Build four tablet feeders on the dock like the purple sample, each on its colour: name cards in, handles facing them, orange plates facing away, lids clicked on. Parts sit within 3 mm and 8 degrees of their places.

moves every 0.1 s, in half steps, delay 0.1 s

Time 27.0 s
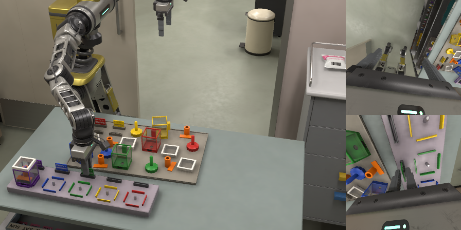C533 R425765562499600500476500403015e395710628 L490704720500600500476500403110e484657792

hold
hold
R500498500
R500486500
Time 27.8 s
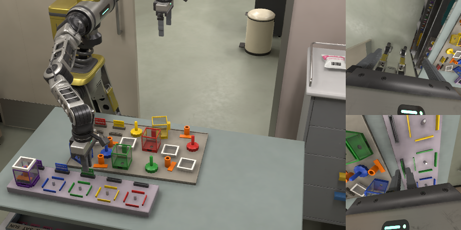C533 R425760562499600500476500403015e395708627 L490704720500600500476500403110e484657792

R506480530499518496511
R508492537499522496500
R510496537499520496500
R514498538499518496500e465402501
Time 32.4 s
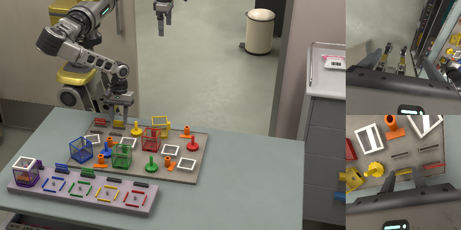C533 R444769641495597477402500521043e393674629 L490704720500600500476500403110e484657792

R500496500500500500505e467556492
R500482500e477532498
R500464500e484492502
R495444495e489450511
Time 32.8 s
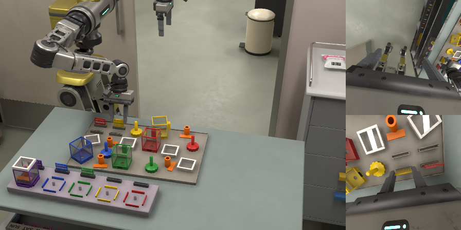C533 R444766640495597477402500521043e386685627 L490704720500600500476500403110e484657792

R486430487e478420520
R471426470
R457432454
R445450432
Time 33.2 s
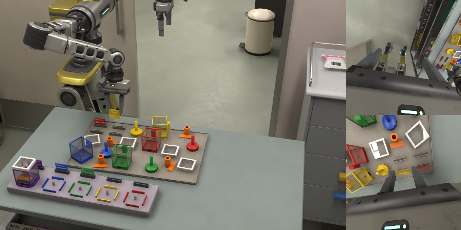C533 R440752636495597477402500521043e381670631 L490704720500600500476500403110e484657792

R436470414
R438488401500502500500
R451498393
R471500385
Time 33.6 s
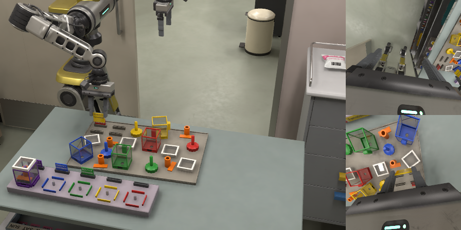C533 R427746617495597477403500522043e369657641 L490704720500600500476500403110e484657792

R493500380
R518500373498500501500
R536502379
R537502407498502501500
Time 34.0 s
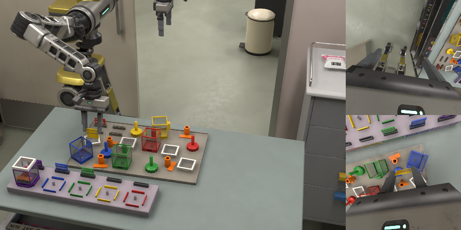C533 R429746588495597477403500522043e373667635 L490704720500600500476500403110e484657792

R531502438
R529500453e520568476
R529500455e519590476
R531500452e527620478
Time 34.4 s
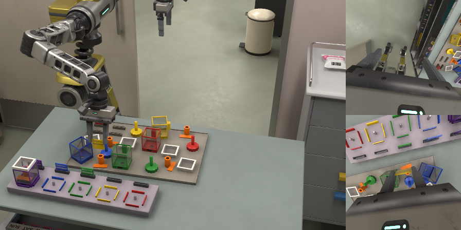C533 R435746577495597477403500523043e378683629 L490704721500600500476500403110e484657792

R526502452e546648486
R523506455
R534500458
R532498458
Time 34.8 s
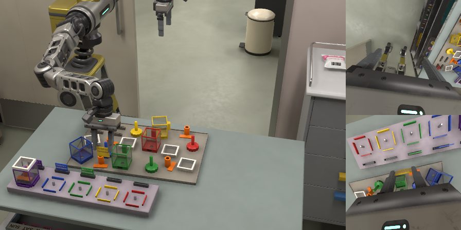C533 R440747568495597477403501523043e387705627 L490704720500600500476500403110e484657792

R532498458
R532504458
R532510456
R524520467
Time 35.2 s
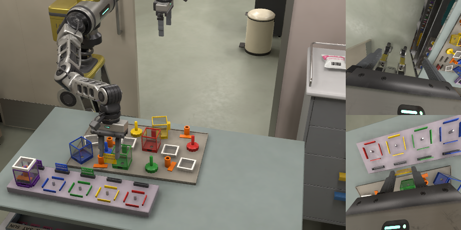C533 R446748559495597478403500523043e404709628 L490704720500600500476500403110e484657792

R512534482
R502540493
R499534498
R500522500
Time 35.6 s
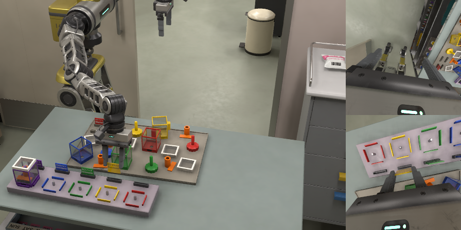C533 R448755556494597477403500523043e413708629 L490704720500600500476500403110e484657792

hold
hold
hold
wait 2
R499504498500502500500
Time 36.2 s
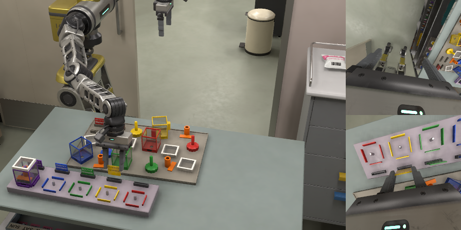C533 R449757556495597476403500523043e412710630 L490704720500600500476500403110e484657792

R498510499
R500518500502502499500
R500522500
R500524500
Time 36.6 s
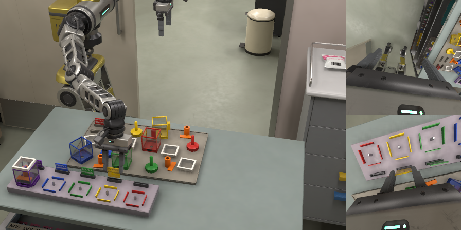C533 R448759556495597477403500525043e413710630 L490704720500600500476500403110e484657792

R500524500
R502520499
R502514499
hold
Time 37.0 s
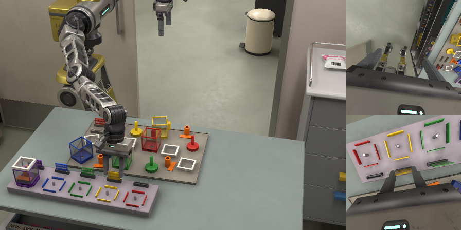C533 R448764556494597477403500525043e414711630 L490704720500600500476500403110e484657792

hold
hold
R500504500500500500512
hold
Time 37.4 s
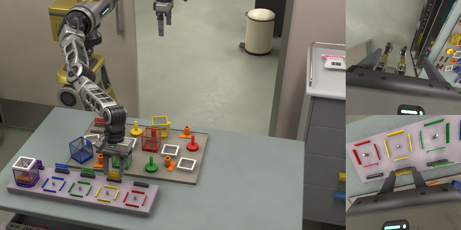C533 R448764556494597477403500525051e414711630 L490704720500600500476500403110e484657792

hold
R500500500
hold
hold
R500486500
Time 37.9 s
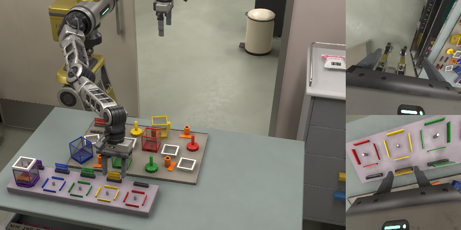C533 R448764556494597477403500525055e414711630 L490704720500600500476500403110e484657792

R500472500
R500458500
R501454502500498500500
R497466513502492499500
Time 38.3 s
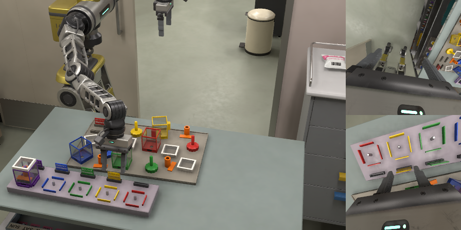C533 R448758556494597477403500525055e413710630 L490704720500600500476500403110e484657792

R492484531502484499495
R484494550504474499500
R481498567506464498495e385484489
R479498584508454498500e374434492
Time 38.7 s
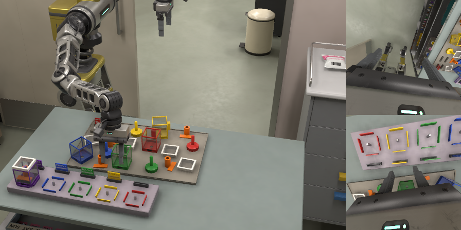C533 R446754564498598478401500510046e401711628 L490704720500600500476500403110e484657792

R479500599508448500495e390378498
R477498610511444501500e422346510
R476502618513442503495e447356525
R468502620513440503500e454392531
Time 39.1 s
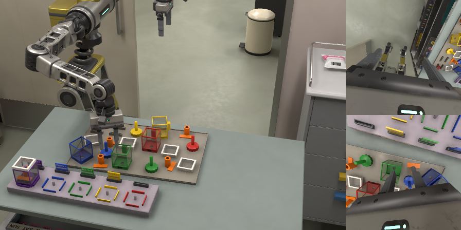C533 R442754585504599483404499472036e379689628 L490704720500600500476500403110e484657792

R466502621511438503495
R467498618509438504500
R467500618510438506495
R469500618508438506500
